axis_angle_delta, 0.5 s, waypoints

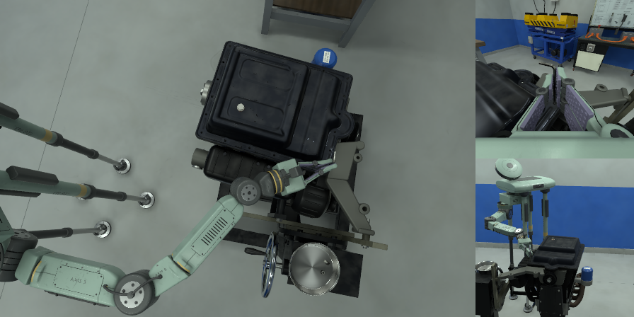R 508 830 1008, 28 94 -19, 96 -28 3, 4. Camera 476 552 1885, -14 9 -99, 56 83 0

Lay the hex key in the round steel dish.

position: 6.1 -5.5 0.7; rotation: -0.01 0.77 -0.64 28.4; gripper: 0.0
